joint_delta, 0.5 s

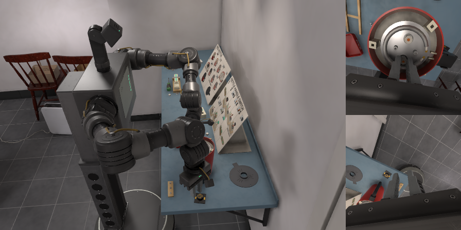R joints 134 59 -133 107 -81 19 -5, 454 -474 343, 0 1 -100, -70 -72 0, 20. L joints 97 -12 -112 88 -67 8 15, 449 -66 181, 0 0 -100, 8 -100 0, 14. Torso joints 832. Base. Camera 473 -1154 1219, -9 79 -61, 100 5 -7

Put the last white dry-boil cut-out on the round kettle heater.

L497499498496501498497494 B500500500
